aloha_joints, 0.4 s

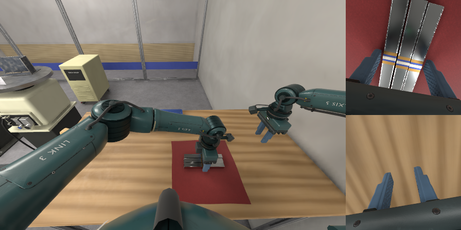R joints 108 64 -125 93 -83 72 -64, 462 -398 101, -1 -1 -100, 100 -1 -1, 36. L joints 82 -13 -107 68 -93 73 -8, 400 -143 22, 1 0 -100, -100 3 -1, 71. Torso joints 440. Base. Camera 114 -2 527, 76 -2 -65, -3 -100 0
[1.429, -0.231, -1.866, 1.195, -1.619, 1.277, -0.140, 0.64, 1.890, 1.115, -2.179, 1.620, -1.445, 1.258, -1.114, 0.32, 0.440, 0.000, 0.000, 0.000]

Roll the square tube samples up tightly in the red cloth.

[1.536, -0.120, -1.832, 1.465, -1.593, 1.315, -0.362, 0.44, 1.897, 1.248, -2.198, 1.948, -1.589, 1.248, -1.388, 0.32, 0.443, 0.000, 0.000, 0.000]
